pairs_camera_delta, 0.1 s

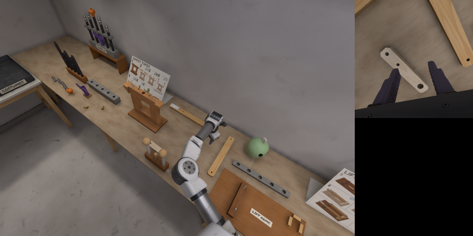R 197 139 1042, -4 61 79, 56 67 -49, 50. Base. Camera 1050, 5 -61 -79

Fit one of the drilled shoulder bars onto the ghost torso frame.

position x=-35 y=-3 z=+49 rotation rx=+1.2 ry=-10.1 rz=-13.0 | base forward=+0 left=+0 turn_left=+0.0
